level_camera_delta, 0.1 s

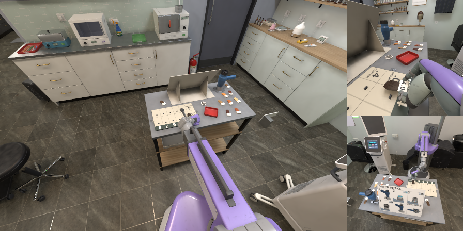R 141 773 624, -15 77 62, 97 -1 25, 8, tips 12 26 121, 16 66 123, 7 32 70, -8 29 64, -17 31 56. Base. Head 20 50. Camera 818, 0 77 64, 100 0 0

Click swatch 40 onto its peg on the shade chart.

R500500500500500500492t509538481i507457480m500500500r500500498l501500501 B500500500
